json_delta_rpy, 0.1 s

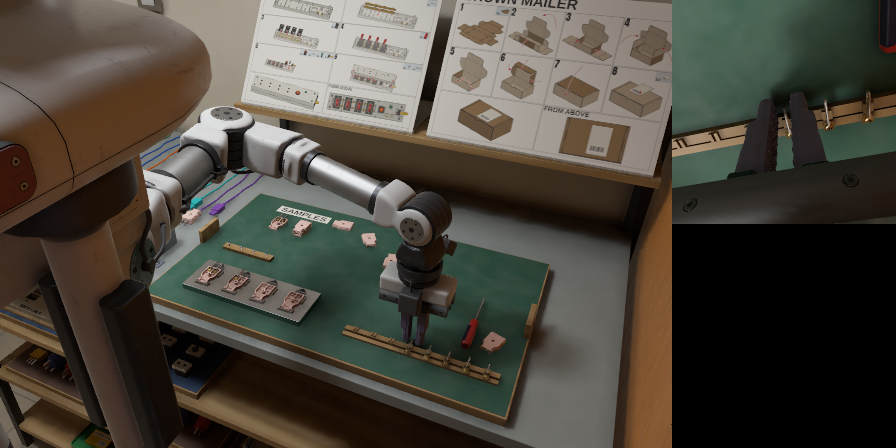R 564 -289 840, 0 -1 -100, 0 -100 1, 12. Base. Camera -130 -481 1505, 76 37 -54, 43 -90 0

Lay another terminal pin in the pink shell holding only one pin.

{"arm": {"rotation": {"roll": 0.1, "pitch": 0.0, "yaw": 0.0}, "grip": 0.03}}
